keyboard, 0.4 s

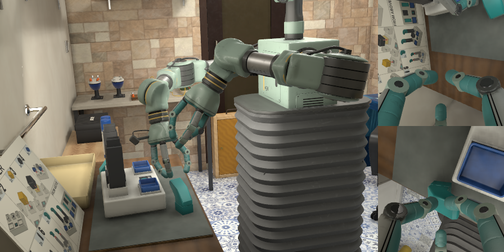R -78 429 1123, 16 95 -27, 1 27 96, 37, tips 0 -13 146, 12 7 146, -45 26 146. L -41 286 998, -58 81 -5, 65 51 57, 38, tips 0 16 147, 12 -7 147, -45 -27 147. Base. Camera 1334, -1 25 97, 100 5 0

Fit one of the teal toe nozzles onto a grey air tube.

R> w2 x1 L> a1 w2
